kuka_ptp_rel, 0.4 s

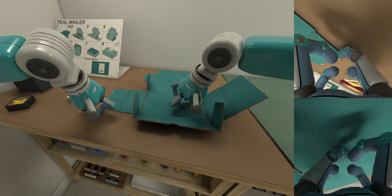R joints 58 24 -66 84 53 -67 23, 507 -25 5, 28 27 -92, 64 66 39, 0, tips 0 9 118, 19 0 91, 0 20 91, -19 0 91. L joints 34 51 -54 123 34 -85 70, 415 235 12, 41 1 -91, -91 -2 -41, 6, tips 0 0 123, 19 0 91, 0 -19 91, -20 0 91. Torso joints 495. Base. Head 13 34. Camera 160 19 258, 81 18 -56, 22 -98 0

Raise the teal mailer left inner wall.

R: GRIP(42.0)
L: PTP_REL {A1 0.75, A2 -0.49, A3 0.22, A4 -1.67, A5 0.60, A6 0.51, A7 -0.87}
L: GRIP(6.3)
